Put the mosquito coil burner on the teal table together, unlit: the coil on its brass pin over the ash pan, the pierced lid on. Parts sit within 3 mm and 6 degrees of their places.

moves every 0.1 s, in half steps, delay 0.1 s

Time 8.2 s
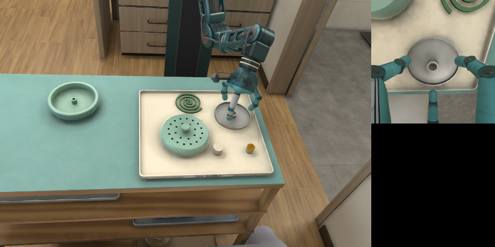C548 R563682444500600500544500590091t500446653i547527653m453527653e546658511

hold
Rt500501500
R498508500t500506500i495497500m505497500
R498514501t500512500i490494500m510494500
R496524501t500512500i490494500m510494500
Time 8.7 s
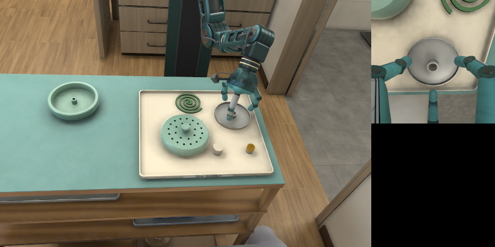C548 R562683444500600500545500590081t500451653i543525653m457525653e545658512

R496530499t500512500i490494500m510494500
R498530500t500512500i489494500m511494500
R500522500t500512500i489494500m511494500
Rt500512500i489493500m511493500
Rt500512500i489493500m511493500
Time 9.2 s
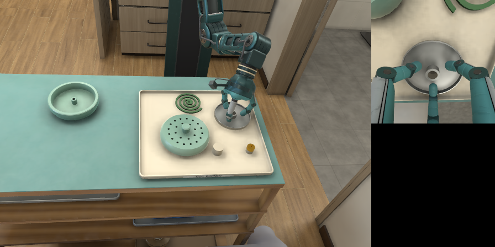C548 R562689444500600500545500590048t500469653i528516653m472516653e544659514

Rt500512500i488493500m512493500
Rt500504500i496498499m504498499
Rt500505498i493496497m507496497
Rt500507497i491495495m510494495
Rt500510496i488493494m513493494
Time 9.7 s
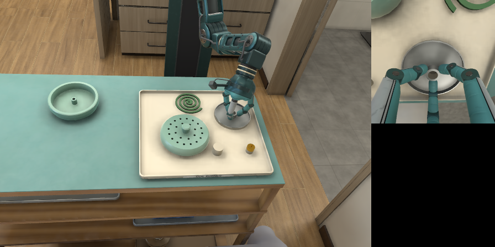C548 R562689444500600500545500590023t500480652i517510652m482510652e544659514

Rt500507497i492495496m509495496
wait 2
R500486500
R498468500500502500500
R492444500
R479430501500504500500
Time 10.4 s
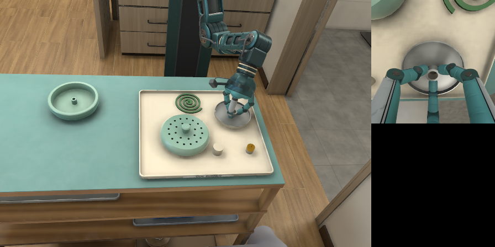C548 R562686444500600500545500589023t500481652i516509652m482510652e545659513

R451442500502508500500t500508497i491495496m510494495
R422462500502514500500t500509496i490494495m511493494
R399486502502518500500t500510496i488493494m513492494
R388496502500518500500
R385500501500518500500
